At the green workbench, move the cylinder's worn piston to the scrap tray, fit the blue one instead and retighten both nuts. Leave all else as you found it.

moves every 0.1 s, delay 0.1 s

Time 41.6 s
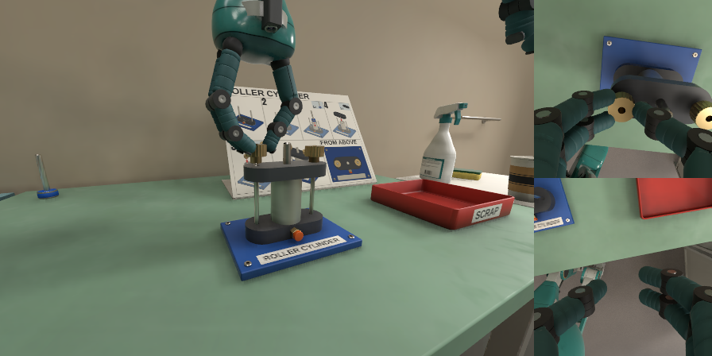C513 R561477301500600500597500524029t500476646i512522646m488522646e621439261 L497502309500600500584500555015t500517645i512485646m488485645e423443298 E501513

L499499501500442501500
L499499500501441501500
L499499500501441500500
L499499500501442500500
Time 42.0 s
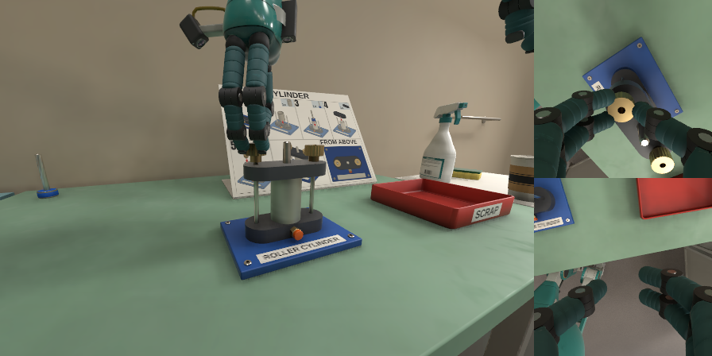C513 R561477301499600500597500524029t500476646i512522646m488522646e621439261 L497501310500600500512500599015t500517645i512485646m488485645e424437296 E501513

L499499500500442500500e502486494
L500500500500442500500
L500500500500445500500
L500498500500466500500
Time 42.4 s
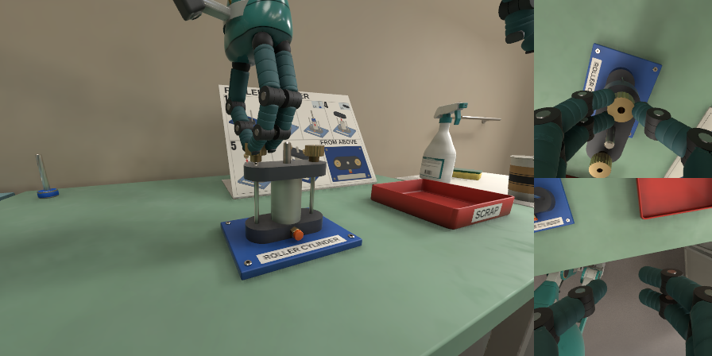C513 R561477301500600500597500524029t500476646i512522646m488522646e621439261 L497501310500600500425500566015t500517644i512485646m488485645e424431294 E501513

L500495500500488500500
Lt500481492i500515494m500513495
hold
hold
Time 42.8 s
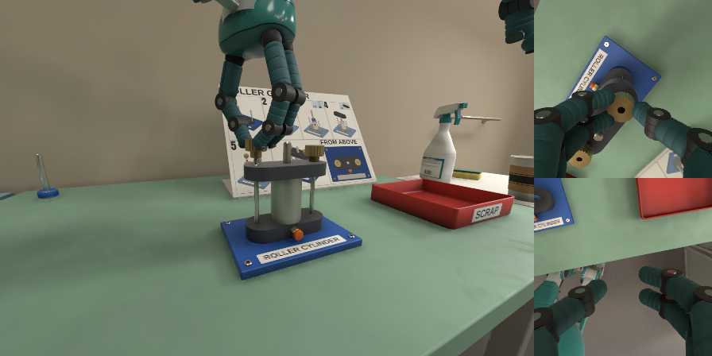C513 R561477301500600500597500524029t500476646i512522646m488522646e621439261 L497500310500600500419500558015t500517645i512485646m488485645e424430293 E501513

R490501503 L499490500500501500500
R479504506 L495482501500503500500
R467506510 L480486507500507500500
R459508513 L464498514500510500500
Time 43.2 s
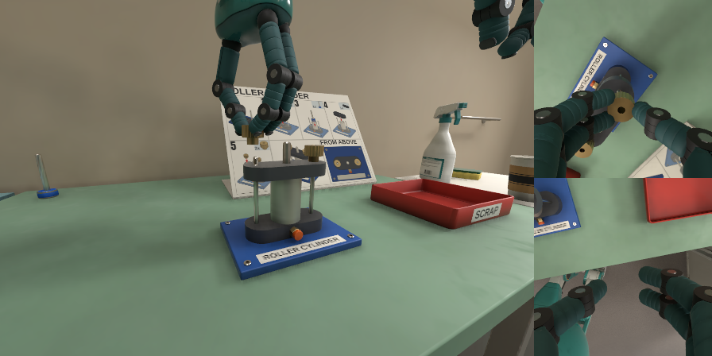C513 R553478303499600500597500524029t500476646i512522646m488522646e616439268 L493495311500600500422500562015t500517645i512485646m488485645e421428292 E501513

R454511514 L454508517500512500500
R453512514 L453514517500512500500
R454514514 L454519516500512500500e467513490
R455515514e463500526 L456523516500513501500
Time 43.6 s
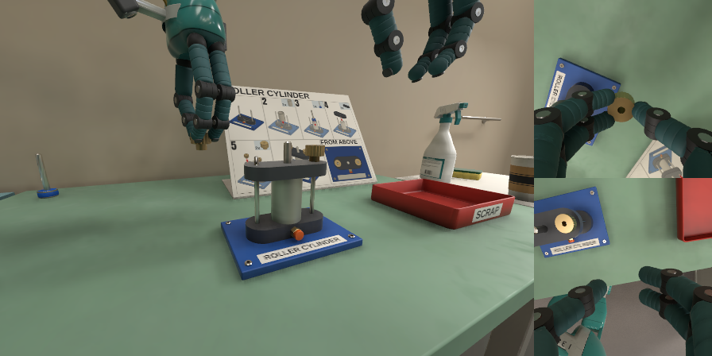C513 R533483310500600500597500524029t500476646i512522646m488522646e601439282 L473500318500600500434500575015t500517645i512485646m488485645e405434288 E501513

R457519513500500500500 L459528515500513501500
R460521512 L462532514500512500500
R472524508 L467540512500512500500
R484519505 L475540509500512500500
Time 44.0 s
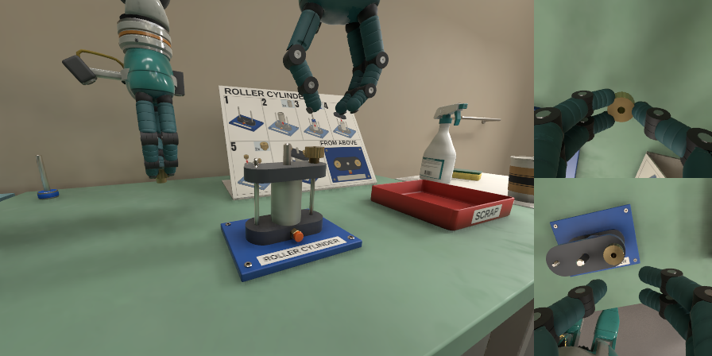C513 R518492314501600499597500524029t500476646i512522646m488522646e589441290 L458513324500600500447500585015t500517645i512485646m488485645e397440285 E501513

R494511502 L486535505500511500500
L494527502500509500500
L499518501501505500500
R501500499 L500510500
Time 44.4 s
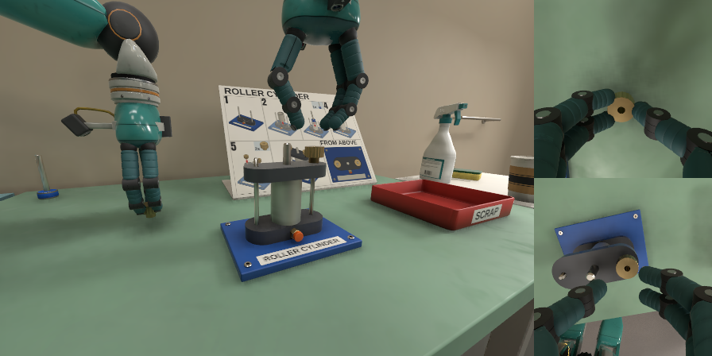C513 R515496315500600500597500524029t500476646i512522646m488522646e586443292 L453527326500600500461500592015t500517645i512485646m488485645e393448286 E501513

L500504499500500500500
hold
R500500500
hold
R500501501 Lt500486494i500511495m500510496
R501504504 Lt500495499i500504499m500503499
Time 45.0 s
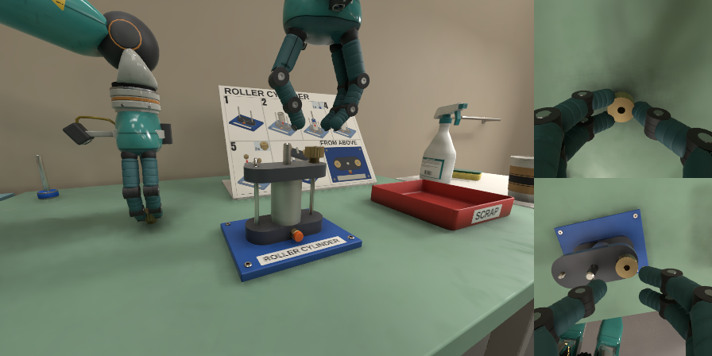C513 R515496315500600500597500524029t500476646i512522646m488522646e586443292 L453529326500600500461500592015t500517645i512485646m488485645e393449286 E501513

R502508507 L500499500t500501500i500499500m500499500
R502514506 Lt500502500i500498500m500498500
R501519503 Lt500503499i500497500m500497500
R500516500 Lt500503500i500496500m500496500
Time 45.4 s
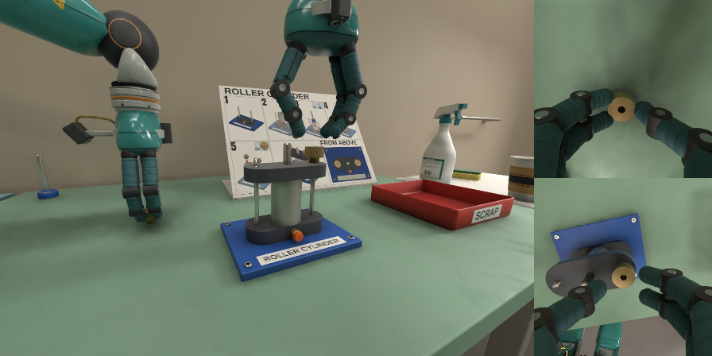C513 R516499317500600500597500524029t500476646i512522646m488522646e586446293 L453528326500600500461500592019t500519645i512483646m488484646e393449286 E501513

R499509500 L500498501t500512500i500487500m500487501
R500504500 L500491500t500517500i500482500m500482501
L500482500t500514500
L500472498t500508500m500491500
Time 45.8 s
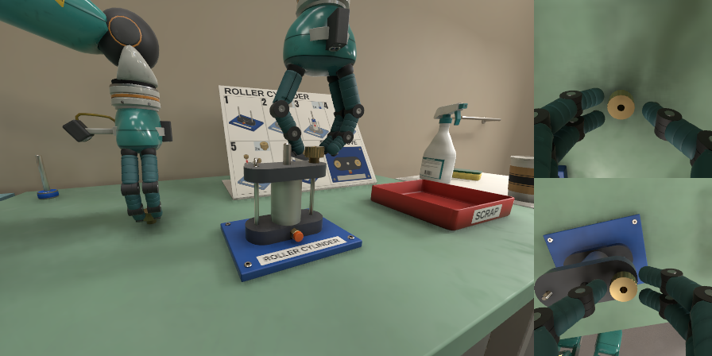C513 R516504317500600500597500524029t500476646i512522646m488522646e587448293 L453526326500600500461500592047t500533645i512469647m488469646e393447285 E501513

L500465496m500496500
L499459490
L498456483e494479485
Re500496499 L498458476
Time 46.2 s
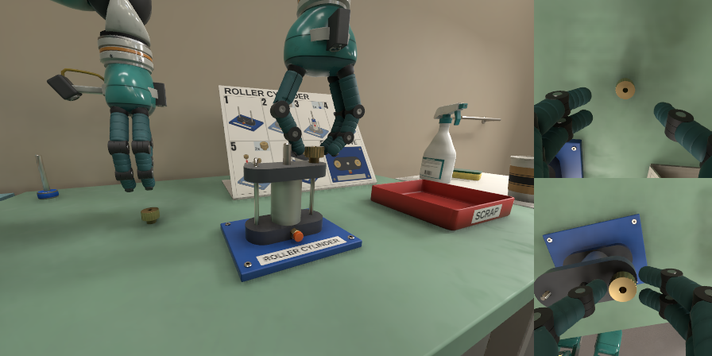C513 R516504317500600500597500524029t500476646i512522646m488522646e587448293 L452512324500600500461500592057t500537645i512463646m488464646e391443282 E501513

L497462469
L496467465
L496474463
L497482468
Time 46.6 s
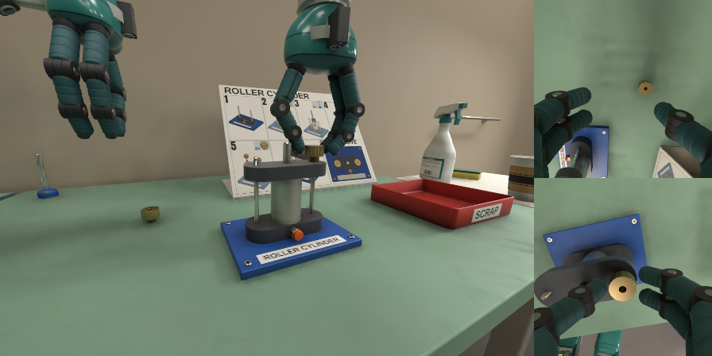C513 R516504317500600500597500524029t500476646i512522646m488522646e587447293 L451495311500600501461499592057t500538645i512463646m488464646e386435273 E501513

L498489476
L499496488
L500499497
L500500500
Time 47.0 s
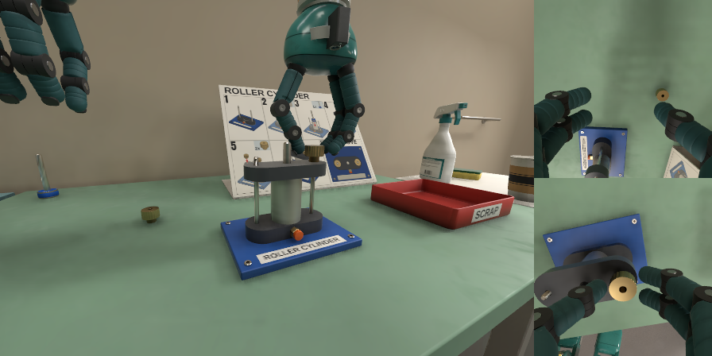C513 R516504317500600500597500524029t500476646i512522646m488522646e587447293 L450490301500600500461500592057t500538645i512463646m488464646e383433268 E501513

hold
Rt500504500i500496500m500496500
Rt500505500
Rt500505500i500495500m500495500
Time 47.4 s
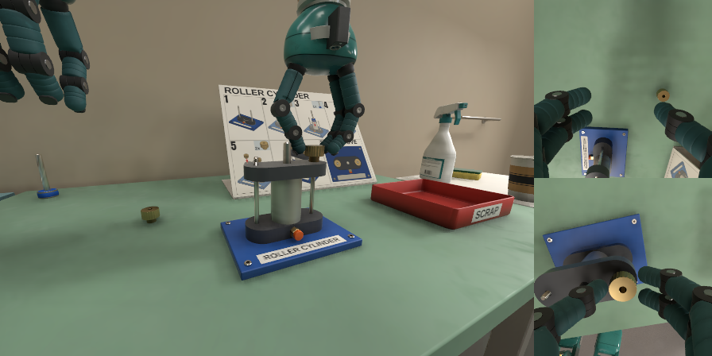C513 R516504317500600500597500524023t500479646i512520646m488520646e587447293 L450490301500600500461500592057t500538645i512463646m488464646e383433268 E501513

Ri500495500m500495500
Rt500502499i500501500m500501500
Rt500507498i500497499m500497499
Rt500514494i500492496m500492496
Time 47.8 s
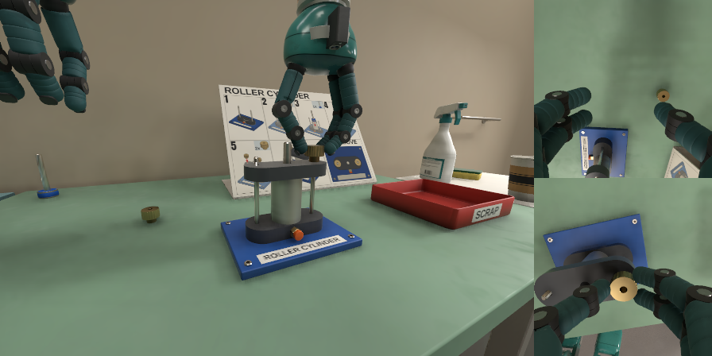C513 R516504317500600500597500524020t500481646i512517646m488518646e587447293 L450490301500600500461500592057t500538645i512463646m488464646e383433268 E501513

Rt500521490i500486494m500485494
R501500500500496500500
R501499500500476500500t500520491i500488496m500486495
R501499500500454500500
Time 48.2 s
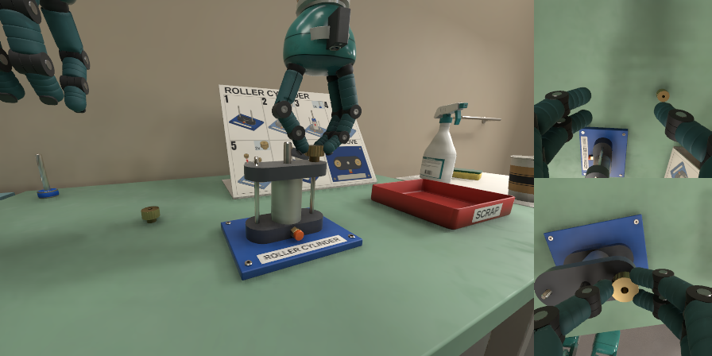C513 R516504317500600500593500538014t500483645i512514645m488516645e587447293 L450490301500600500461500592057t500538645i512463646m488464646e383433268 E501513

R501499500500444500500
R502499500501442500500
R502499501501441500500e501506501
R502499501501441499500
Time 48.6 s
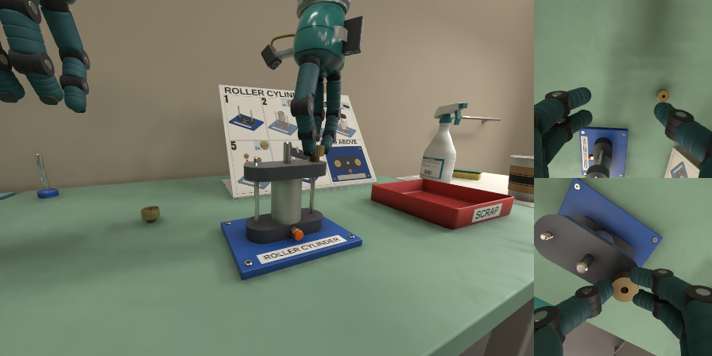C513 R516504317499600500533500595014t500483645i512514645m488515645e587451294 L450490301500600500461500592057t500538645i512463646m488464646e383433268 E501513

R502499501500441499500
R502500502500441500500e500505501
R501499502500441500500
R501499502501441500500
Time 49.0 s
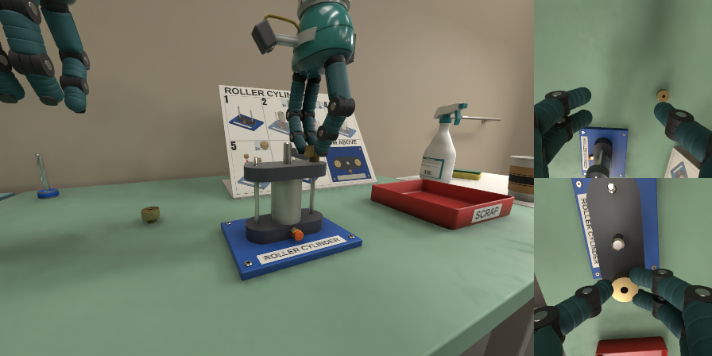C513 R516504317500600499448500586014t500483645i512514645m488515645e587454295 L450490301500600500461500592057t500538645i512463646m488464646e383433268 E501513

R501500502501441500500
R501499502501441500500
R500499502500441499500e499503501
R500499502500441499500
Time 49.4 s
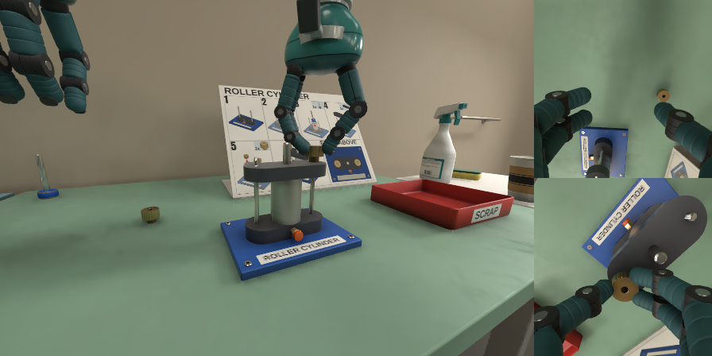C513 R516504317500600499401500515014t500483645i512514645m488515646e587457295 L450490301500600500461500592057t500538645i512463646m488464646e383433268 E501513

R500499502501441500500
R499499502501441500500
R499499502501441500500e499503501
R499499501500442500500
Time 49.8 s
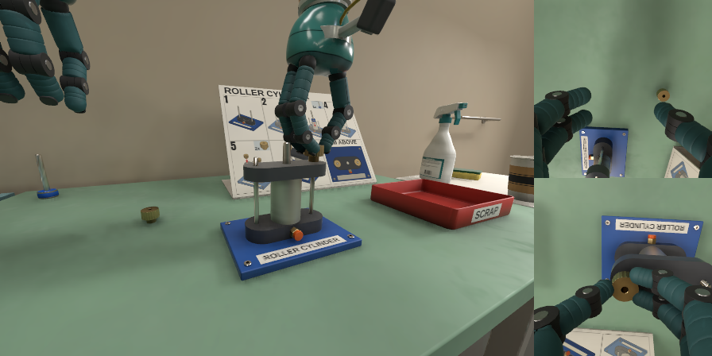C513 R516504317500600500425500434014t500484645i512514645m488516646e586459296 L450489301500600500461500592057t500538645i512463646m488464646e382433268 E501513

R499499501500442500500
R499499501500441500500
R499499500501441500500e499500500
R499499500501441500500e502490498
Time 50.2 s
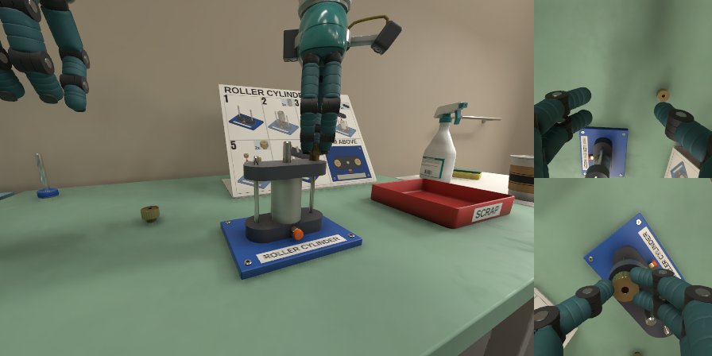C513 R516503317500600499491499400014t500484645i512514645m488516646e586461296 L450489301500600500461500592057t500538645i512463646m488464646e383433268 E501513

R499499500501441500500
R499499499501446500500e500499500
R500499499500466500500
R500499499500487500500
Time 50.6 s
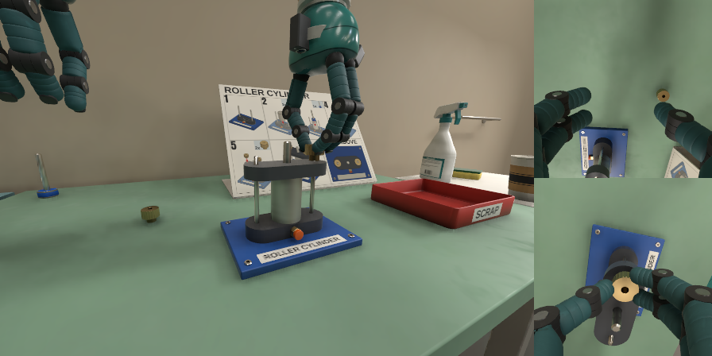C513 R516503317500600500568500426014t500484645i512514645m488516646e586459296 L450489301500600500461500592057t500538645i512463646m488464646e383433268 E501513

hold
hold
Rt500515494i500491497m500489496
R500498499500503500500t500505498i500497499m500496499
R500497499500517500500t500499500i500501500m500501500
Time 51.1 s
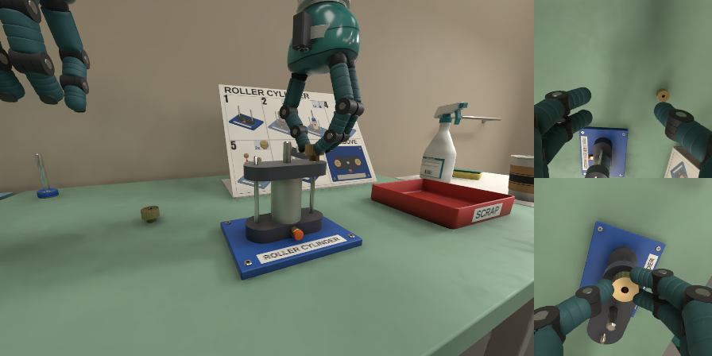C513 R516503317500600500569500428015t500483645i512514645m488516646e586459296 L450489301500600500461500592057t500538645i512463646m488464646e383433268 E501513

R500496500500533500500t500498500i500502500m500502500
R500496500500547500500t500498500i500503500m500503500
R500498500500556500500e502492498
R501499500499560500500
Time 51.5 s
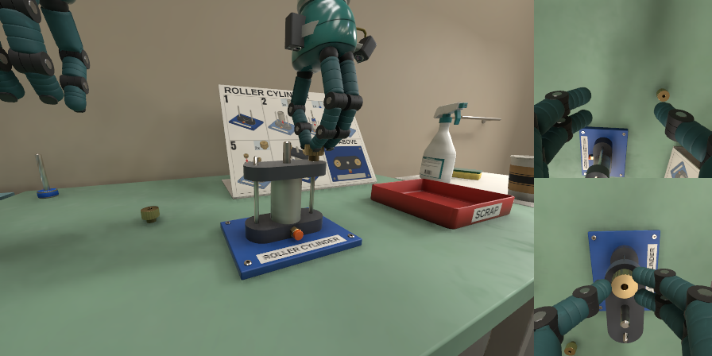C513 R516502317500600500521500402020t500480645i512517646m488519646e586457296 L450489301500600500461500592057t500538645i512463646m488464646e383433268 E501513

R501499500499560501500i500501500
R500501500500560501500t500499500i500502500m500501500e502493498
R500500500500560500500i500502501
R500499500499560500500t500499500i500502501m500501500
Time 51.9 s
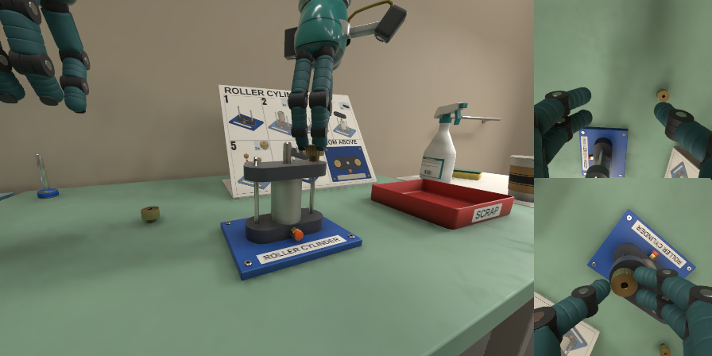C513 R516502317500600500446500416022t500480645i512518646m488519646e587455295 L450490301500600500461500592057t500538645i512463646m488464646e383433268 E501513

R500500500499560500500t500499500
R500500500500560500500i500501500e501492498
R500500500500560500500t500499500
R500500500500560501500m500501500
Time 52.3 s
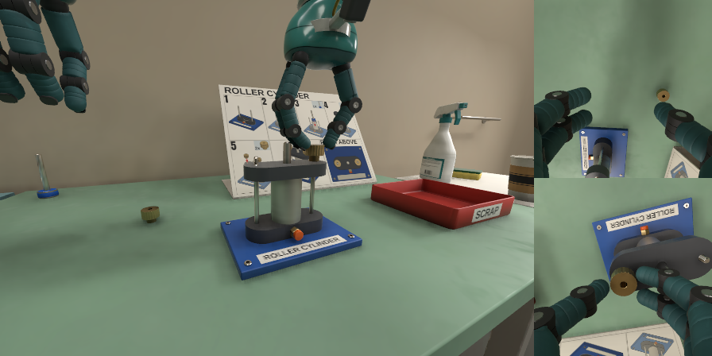C513 R516502317500600500401500490024t500479645i512520647m488520646e587452294 L450490301500600500461500592057t500538645i512463646m488464646e383433268 E501513

R500500500500560501500e502491497
R500500500499560500500
R500500500499560500500
R500500500500560500500
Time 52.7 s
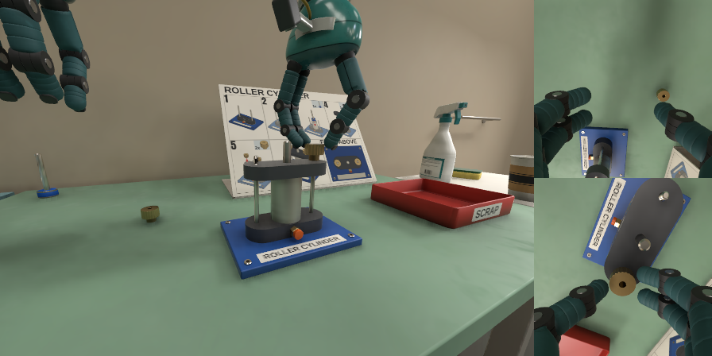C513 R516502317500600500430500571026t500478645i512521646m488521646e587448294 L450489301500600500461500592057t500538645i512463646m488464646e383433268 E501513

R500500500500560500500e501491497
R500500499500560501500
R500499500500560501500
R499501500499560501500e499491498
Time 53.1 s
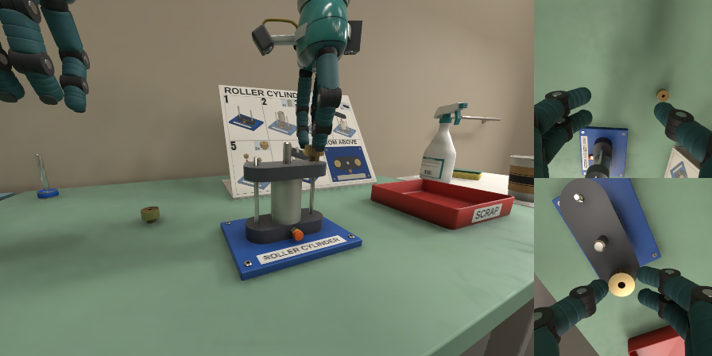C513 R516502317500600500523500597026t500478645i512521646m488521646e587445292 L450490301500600500461500592057t500538645i512463646m488464646e383433268 E501513

R500500500499560500500
R500502500500560500500
R500505500500556500500e498493498
R500504500500535500500e498493498
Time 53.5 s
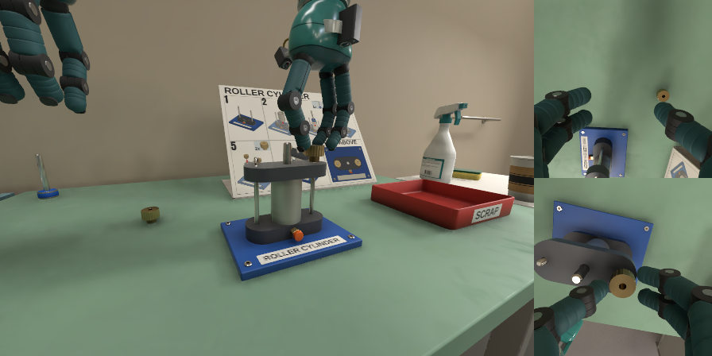C513 R516503317500600500590500543026t500478645i512521646m488521646e586441291 L450490301500600500461500592057t500538645i512463646m488464646e383433268 E501513

Re500497499
R500499500500502500500
hold
hold
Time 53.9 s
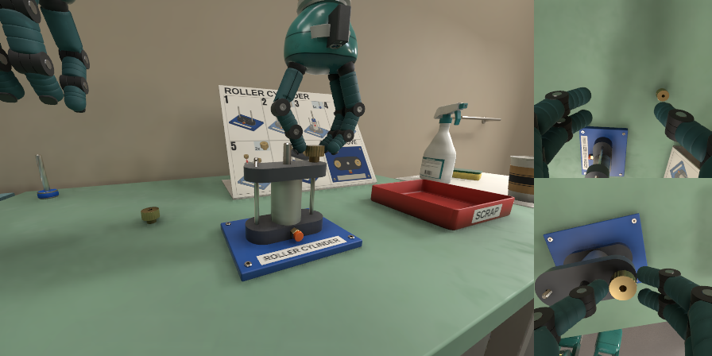C513 R516504317500600500597500523026t500478645i512521646m488521646e586441291 L450490301500600500461500592057t500538645i512463646m488464646e383434268 E501513

Rt500504500i500496500m500497500
Rt500505500i500495500m500496500
Rm500496500
Rt500499500i500496500m500496500
